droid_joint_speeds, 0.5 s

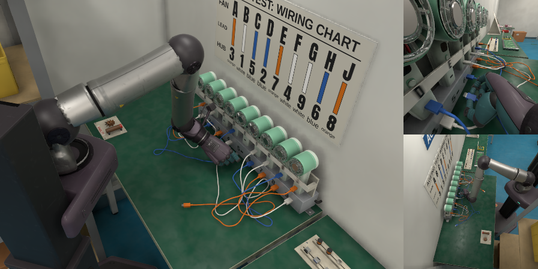R joints 47 75 21 96 63 -67 27, 438 -384 17, 42 -46 -78, -67 -74 8, 4, tips 18 33 106, 19 59 108, 6 45 63, -10 42 56, -22 42 51. Torso joints 778. Base. Camera -459 -472 901, 73 17 -66, 24 -97 1

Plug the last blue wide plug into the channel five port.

[0.00, 0.01, 0.00, -0.08, 0.04, 0.02, -0.06, 1.00, 0.000, 0.000, 0.000, 0.000, 0.000, 0.000, 0.000, 0.000, 0.000, 0.000, 0.000, 0.000, 0.000, 0.000, 0.000, 0.000, 0.000, 0.000, 0.000]
